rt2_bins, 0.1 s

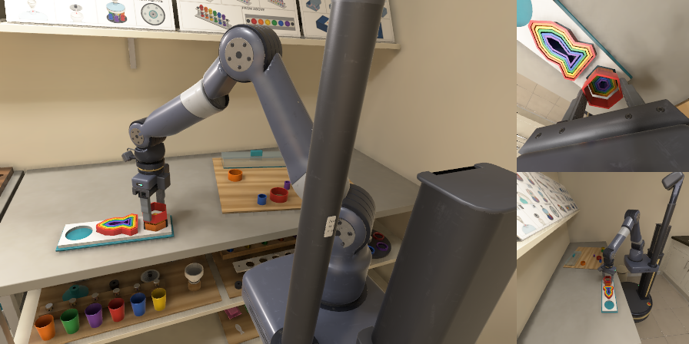R 423 334 64, 1 1 -100, 81 -58 0, 61. Base. Camera -360 388 558, 82 -37 -44, -38 -92 7

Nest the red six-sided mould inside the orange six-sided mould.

0 128 129 126 128 128 128 116 128 128 128
